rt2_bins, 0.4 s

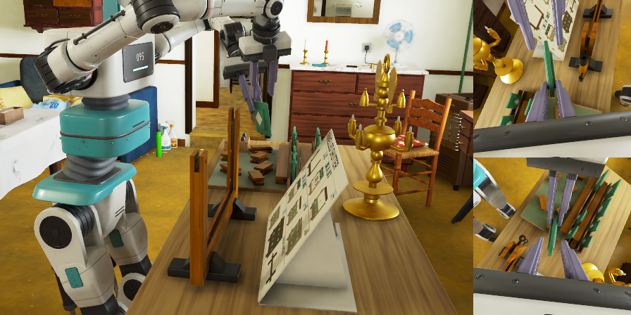R 489 40 324, -9 42 -90, 86 49 14, 38. L 461 109 264, 40 -46 -79, -86 -49 -15, 17. Base. Camera 725 -1309 546, -21 93 -29, 97 23 3

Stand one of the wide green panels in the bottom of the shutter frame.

0 142 103 129 126 127 130 179 139 108 125 126 127 130 255 128 128 128
